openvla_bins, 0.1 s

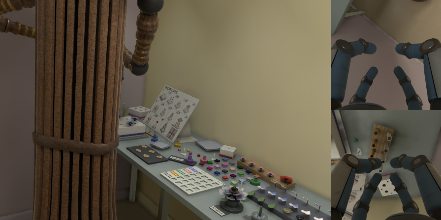R -354 -172 2320, -11 96 25, 21 -23 95, 31, tips 0 -25 179, 26 0 179, 0 26 179, -26 0 179. L -703 -160 2158, -10 96 25, 49 27 -83, 60, tips 0 40 179, 40 0 179, 0 -40 179, -39 0 179. Base. Camera 709, 10 -96 -25

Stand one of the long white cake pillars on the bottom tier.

126 146 133 126 139 130 41 128 128 128 128 128 128 128 128 128 128 128 128 128 128 128 128 128 128 79 128 128 128 128 128 128 128 128 128 128 128 128 128 128 128
